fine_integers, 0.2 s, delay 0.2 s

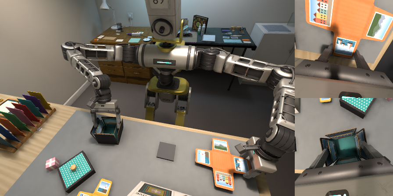R 435 -215 93, 42 8 -90, 17 -98 0, 103. L 460 387 35, 0 -10 -99, -100 0 0, 66. Base. Camera 771 114 634, -70 -24 -68, -26 96 -7
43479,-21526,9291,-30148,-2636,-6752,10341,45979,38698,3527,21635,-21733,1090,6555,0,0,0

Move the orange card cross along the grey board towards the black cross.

43487,-21532,9285,-30149,-2629,-6760,10341,46172,32226,4236,21614,-21745,1090,5950,-20,0,0
